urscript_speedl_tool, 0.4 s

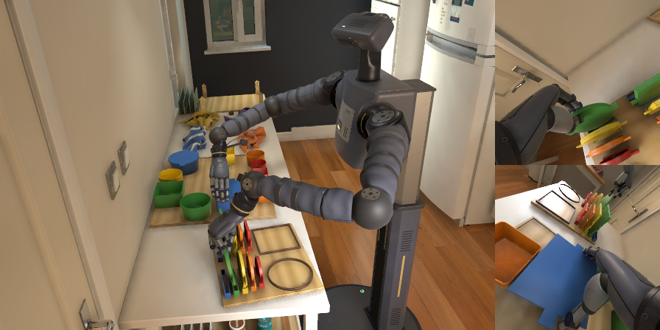R -132 832 1428, 0 100 1, 5 1 -100, 96, tips 16 -27 114, 21 122 114, 4 120 117, -13 121 113, -28 111 97. L -102 746 956, 7 100 -1, 98 -7 19, 0, tips 14 -42 124, 24 -54 125, 5 -53 125, -10 -43 56, -22 -41 51. Base. Camera 894, -2 45 89, 100 5 0

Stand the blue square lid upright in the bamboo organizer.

speedl(in_tool([0.001, 0.110, -0.001, 0.00, 0.00, 0.00]), a=5) # right
rq_move(0) # right
set_thumb([0.000, -0.002, -0.002]) # right
set_index([0.000, -0.003, 0.001]) # right
set_middle([0.000, 0.000, 0.000]) # right
set_ring([0.000, -0.003, 0.001]) # right
set_little([0.000, 0.000, 0.000]) # right
speedl(in_tool([0.002, 0.029, 0.014, 0.17, 0.01, 0.00]), a=5) # left
rq_move(255) # left
set_thumb([0.000, 0.000, 0.000]) # left
set_index([0.000, 0.000, 0.000]) # left
set_middle([0.000, 0.000, 0.000]) # left
set_ring([0.000, 0.000, 0.000]) # left
set_little([0.000, 0.000, 0.000]) # left
set_base([0.000, 0.000, 0.000])
